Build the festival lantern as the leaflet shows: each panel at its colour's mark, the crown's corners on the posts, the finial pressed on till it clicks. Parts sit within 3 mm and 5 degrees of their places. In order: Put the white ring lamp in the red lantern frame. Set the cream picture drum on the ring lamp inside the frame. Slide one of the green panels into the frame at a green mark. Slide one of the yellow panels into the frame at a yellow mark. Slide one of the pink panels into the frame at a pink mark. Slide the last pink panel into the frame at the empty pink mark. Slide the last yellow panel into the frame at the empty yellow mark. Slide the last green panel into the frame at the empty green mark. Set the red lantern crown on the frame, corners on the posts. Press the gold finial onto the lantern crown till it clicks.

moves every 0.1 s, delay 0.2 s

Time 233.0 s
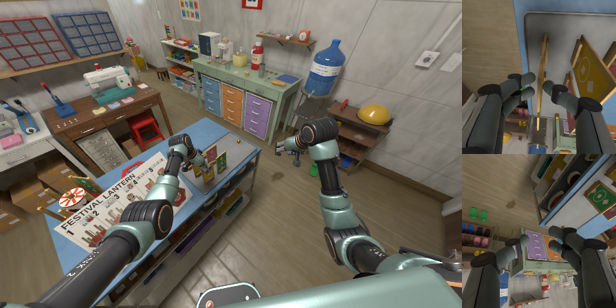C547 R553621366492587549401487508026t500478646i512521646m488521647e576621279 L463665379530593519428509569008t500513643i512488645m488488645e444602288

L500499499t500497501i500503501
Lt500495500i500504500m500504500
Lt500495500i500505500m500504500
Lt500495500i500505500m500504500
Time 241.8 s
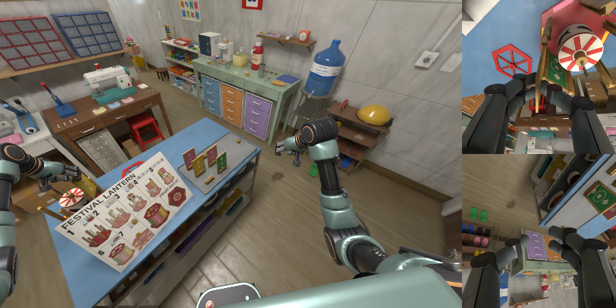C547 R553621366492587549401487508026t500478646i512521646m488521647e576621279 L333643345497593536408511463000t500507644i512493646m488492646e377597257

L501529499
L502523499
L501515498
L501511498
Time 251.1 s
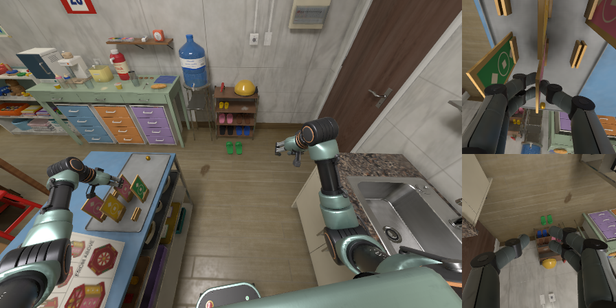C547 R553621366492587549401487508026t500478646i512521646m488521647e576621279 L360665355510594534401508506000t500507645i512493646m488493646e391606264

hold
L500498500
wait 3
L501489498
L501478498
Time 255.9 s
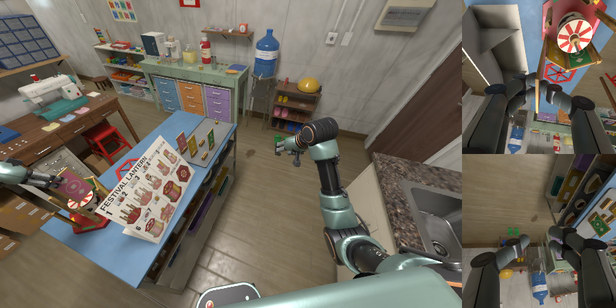C547 R553621367492587549401487508026t500478646i512521646m488521647e576621280 L343618328521591537406509532000t500507645i512493646m488493646e364584237

hold
hold
L501503497500500499500
L500507496
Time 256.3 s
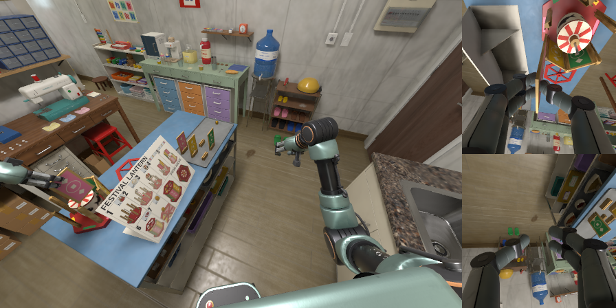C547 R553621366492587549401487508026t500478646i512521646m488521647e576621279 L343618328521591536406509532000t500507645i512493646m488493646e364584236

L500505497
hold
hold
hold
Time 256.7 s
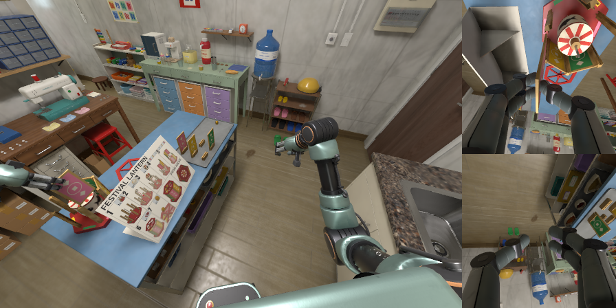C547 R553621367492587549401487508026t500478646i512521646m488521647e576621279 L343620328522591536406510532000t500507645i512493646m488493646e364585236

L501500499
L501502498499501500500
L501503498
L501504499
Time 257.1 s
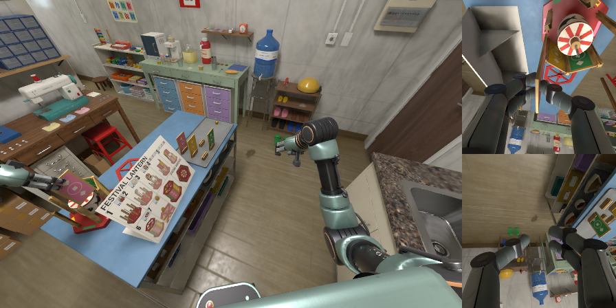C547 R553621367492587549401487508026t500478646i512521646m488521647e576621279 L343621328522591536406510532000t500507644i512493646m488493646e364585237

L500503497
L500501495
hold
L501500498
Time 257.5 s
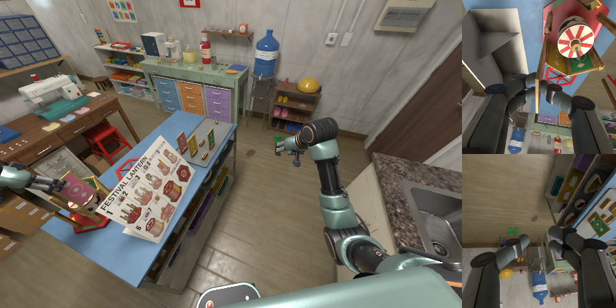C547 R553621366492587549401487508026t500478646i512521646m488521647e576621279 L342622327523591535406511532000t500507645i512493646m488493646e364585236

L502502500
L502505501499500500500
L502507503498500501500
L503508505497500501500
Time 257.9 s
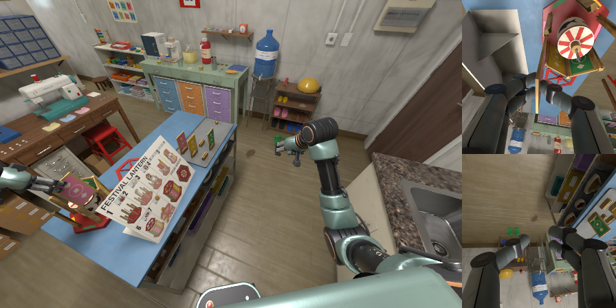C547 R553621367492587549401487508026t500478646i512521646m488521647e576621279 L342624327523591535406511532000t500507645i512493646m488493646e365586237

L504510505495500501500
L504510505495500502500
L503506502
Lt500473483i500525486m500524487
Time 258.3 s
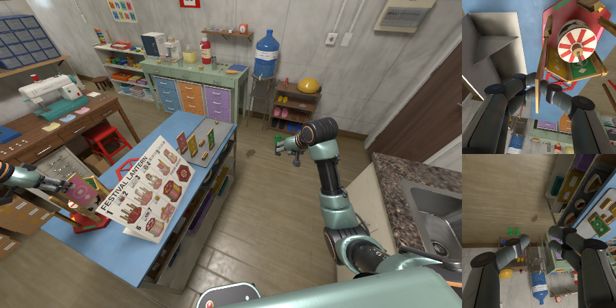C547 R553621367492587549401487508026t500478646i512521646m488521647e576621279 L343629329521593529406511532000t500507644i512493646m488493646e368590244

hold
hold
L501499499
hold
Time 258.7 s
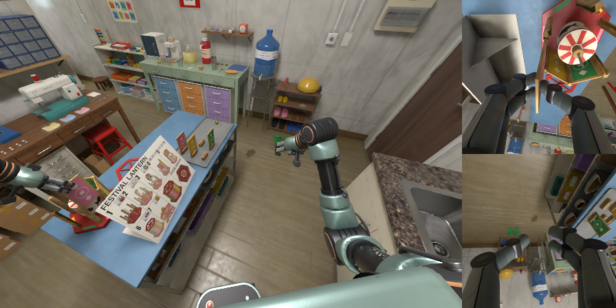C547 R553621366492587549401487508026t500478646i512521646m488521647e576621279 L343629330520594529406511532000t500507645i512493646m488493646e369591244

L501504500
L501512499500499499500
L501521499
L500527499
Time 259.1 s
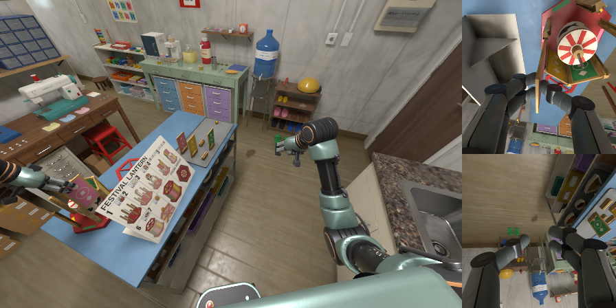C547 R553621366492587549401487508026t500478646i512521646m488521647e576621279 L343633330521593529406512531000t500507645i512493646m488493646e369592244

L501531499
L501532499
L501532499
L501532499
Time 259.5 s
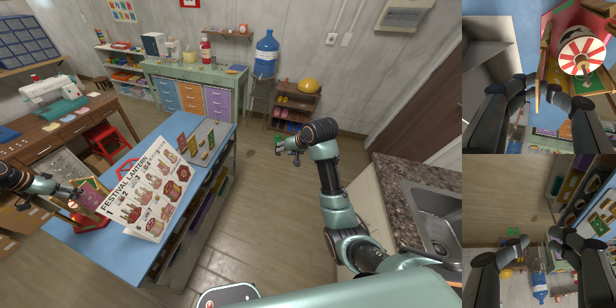C547 R553621367492587549401487508026t500478646i512521646m488521647e576621279 L343645330521593529406512531000t500507645i512493646m488493646e372596245

L501527499
L501520499
L501514499
L501510499
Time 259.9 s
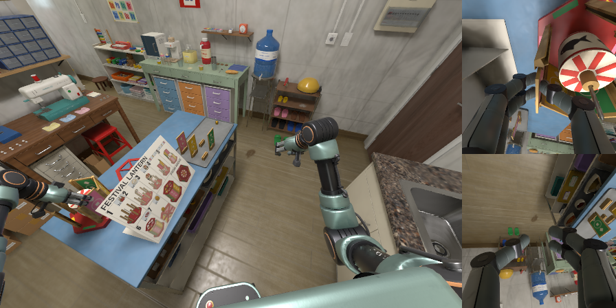C547 R553621367492587549401487508026t500478646i512521646m488521647e576621279 L343657330521593529406512531000t500507645i512493646m488493646e375600247

L501506499t500486493i500514494m500513494
L501502499t500499500i500501500m500501500
Lt500501500i500499500m500499500
L501500499t500502500i500497500m500497500
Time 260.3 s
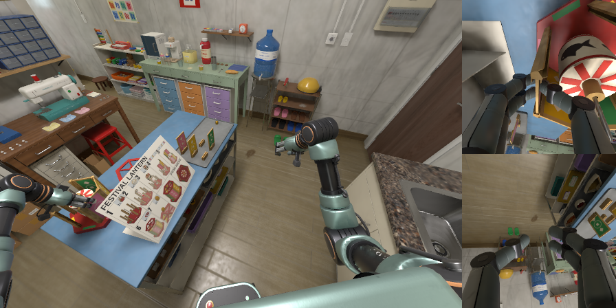C547 R553621367492587549401487508026t500478646i512521646m488521647e576621279 L343660330521593529406512531000t500508645i512492647m488492646e376600247

Lt500503499i500497499m500497499
Lt500507500i500493500m500493500
Lt500508500
Lt500505500
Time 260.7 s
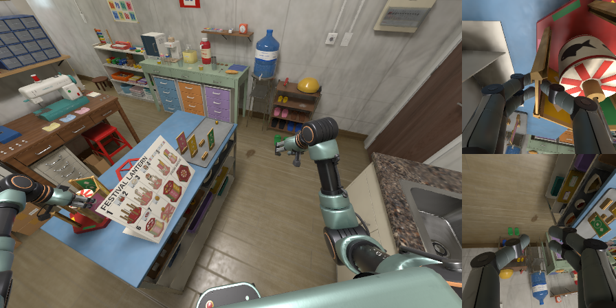C547 R553621367492587549401487508026t500478646i512521646m488521647e576621279 L343660330521593529406512531007t500512645i512488646m488488646e376600247

Lt500502500
hold
hold
hold
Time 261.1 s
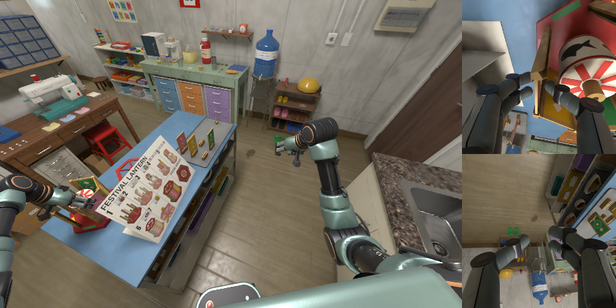C547 R553621367492587549401487508026t500478646i512521646m488521647e576621279 L343660330521593529406512531017t500517645i512484647m488484647e376600247

L501488499t500505501i500495500m500496500
L502476500
L502463502500499500500m500496500
L505456508500496500500t500502500
L509455519501492501500
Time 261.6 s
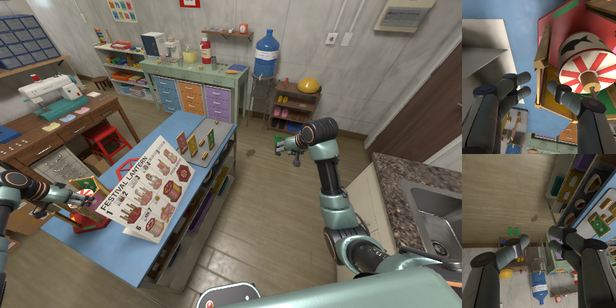C547 R553621366492587549401487508026t500478646i512521646m488521647e576621279 L343652330521593529405512530025t500521646i512480647m488480647e374598246

L513460529501489501500
L515466532500488501500
L514469531500488501500
L511476523501491501500
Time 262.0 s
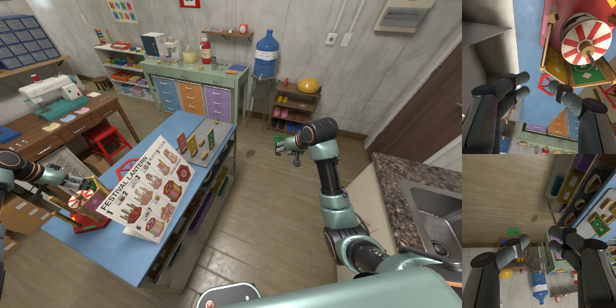C547 R553621367492587549401487508026t500478646i512521646m488521647e576621279 L347635341515594532402510516027t500522646i512479647m488479647e375596254

L507484513501494501500
L503492505
L502496501500499500500
L501499499
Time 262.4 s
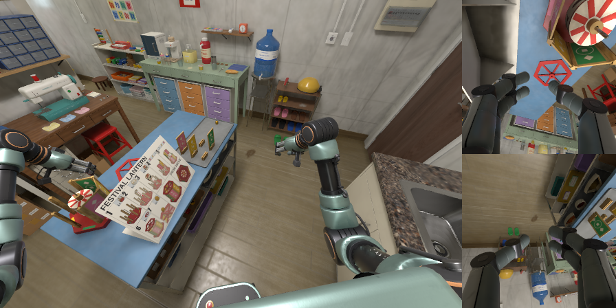C547 R553621366492587549401487508026t500478646i512521646m488521647e576621279 L350628348511593534401509507027t500522646i512479647m488479647e378595260

hold
hold
hold
B503500497
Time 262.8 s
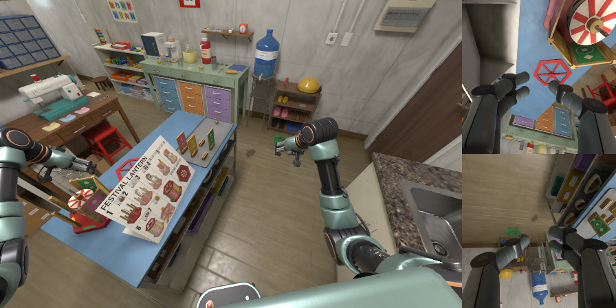C547 R553621366492587549401487508026t500478646i512521646m488521647e576621279 L350628349511594534401509507027t500522646i512479647m488479647e378595260

B511498488
B524495476
B536492464
B546490454
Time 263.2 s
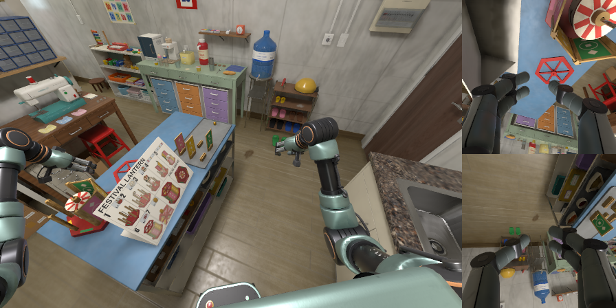C547 R553620368493586550401487508026t500478646i512521646m488521647e576621282 L350628350511593534401509507027t500522646i512479647m488479647e379596264

B552489447
B557487442
B555487444
B551488446
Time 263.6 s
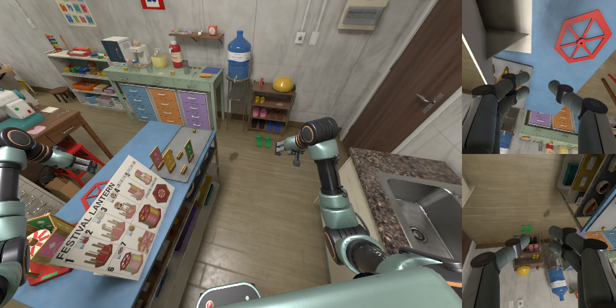C547 R553621367493587549401487508026t500478646i512521646m488521647e576621279 L351629349511594533401509507027t500522646i512479647m488479647e379595260

B546490451
B537492461
B526494473
B513497486
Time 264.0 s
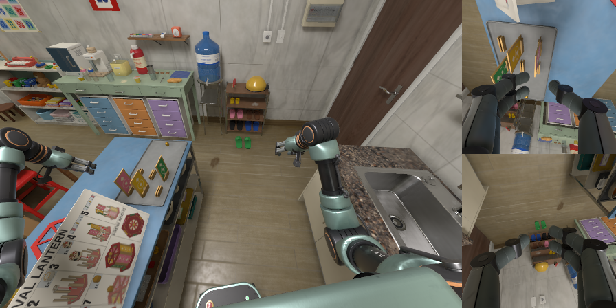C547 R553621366492587549401487508026t500478646i512521646m488521647e576621278 L350628348511594533401509507027t500522646i512479647m488479647e378595259

hold
hold
hold
hold
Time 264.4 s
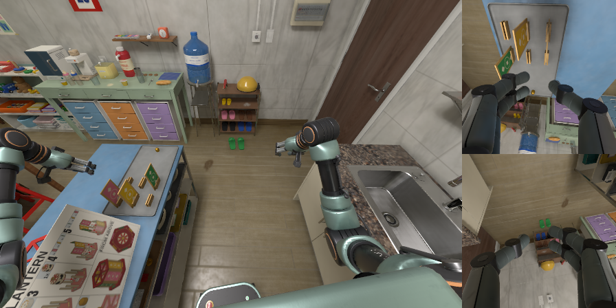C547 R553621366492587549401487508026t500478646i512521646m488521647e577621278 L350628348511594534401509507027t500522646i512479647m488479647e378595259

hold
hold
hold
hold
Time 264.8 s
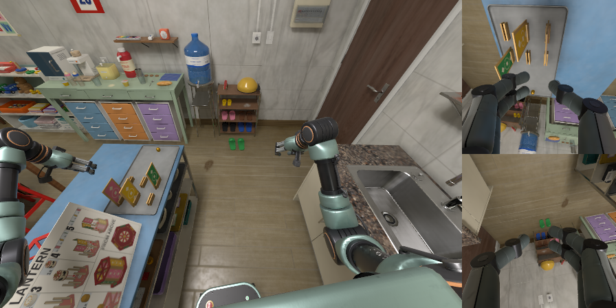C547 R553621366492587549401487508026t500478646i512521646m488521647e576621279 L350628349511594534401509507027t500522646i512479647m488479647e378595260

hold
hold
L500508499
L500519500
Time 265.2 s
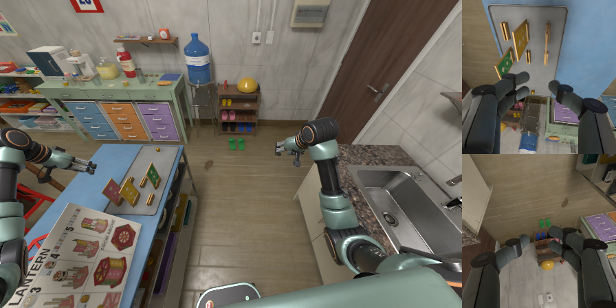C547 R553621366492587549401487508026t500478646i512521646m488521647e576621279 L350628349511593534401509507027t500522646i512479647m488479647e378595261

L500531499
L499537499500499500500
L498539498
L499535498
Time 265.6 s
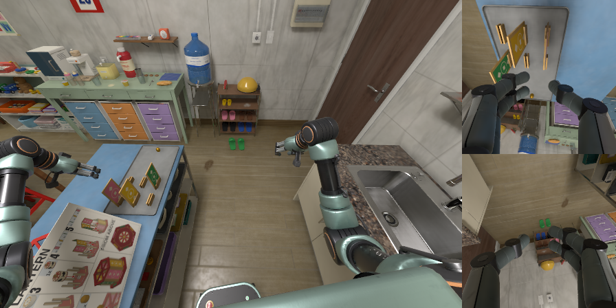C547 R553621366492587549401487508026t500478646i512521646m488521647e576621279 L349642349511594533401510506027t500522646i512479647m488479647e380598259

L500527498
L501517499
L501508499
hold
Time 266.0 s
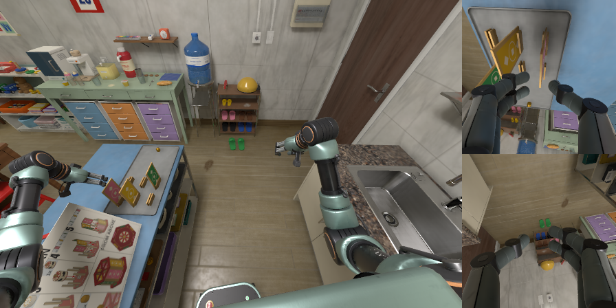C547 R553621366492587549401487508026t500478646i512521646m488521647e576621279 L349653348511594533401510506027t500522646i512479647m488479647e383601260

hold
L502507499500500501500t500495500i500505500m500504500
L502516500i500506500m500505500
L503521499t500495500m500505500
L502519500t500494498i500505498m500505499
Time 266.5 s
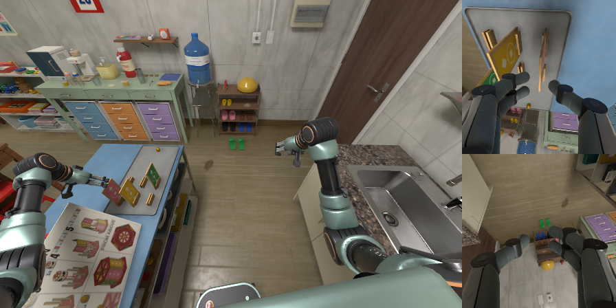C547 R553621366492587549401487508026t500478646i512521646m488521647e576621279 L349657349510594533401509506020t500519646i512482647m488482647e384602260

L501516499t500499500i500501500m500501500
L500510499
L501504499
hold
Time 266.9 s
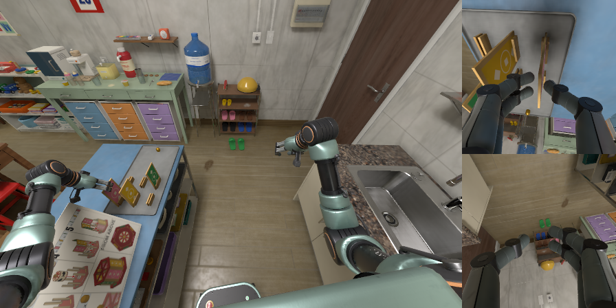C547 R553621366492587549401487508026t500478646i512521646m488521647e576621279 L349664349510594533401509506014t500515645i512485646m488485646e385603261

L501499498
Lt500496500i500505500m500504500
Lt500495500i500506500m500505500
Lt500495500i500506500m500505500
